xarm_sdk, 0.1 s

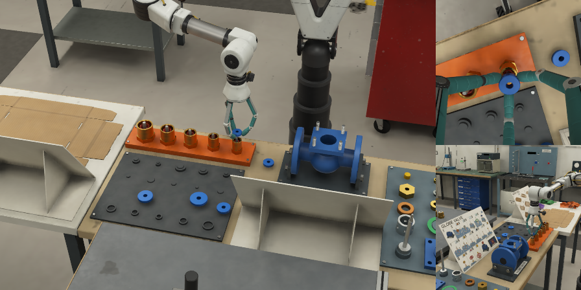R 412 -204 93, 0 0 -100, 77 64 0, 24, tips 0 -17 198, 17 10 199, -15 10 199. Base. Camera 2029 156 1445, -74 -19 -65, -24 97 -2
arm.set_servo_cartesian([412.3, -203.9, 93.0, 179.9, 0.1, 129.7])
arm.set_gripper_position(117)
arm.move_thumb(0.0, -17.3, 197.7)
arm.move_index(16.8, 10.4, 198.7)
arm.move_middle(-15.5, 9.8, 198.6)
base.move(0.0, 0.0, 0.0)

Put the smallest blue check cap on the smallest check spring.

arm.set_servo_cartesian([411.8, -203.6, 91.8, 179.2, -0.3, 129.7])
arm.set_gripper_position(46)
arm.move_thumb(0.0, 6.0, 189.4)
arm.move_index(-15.7, -10.4, 182.7)
arm.move_middle(16.3, -9.5, 183.2)
base.move(0.0, -0.2, 0.0)
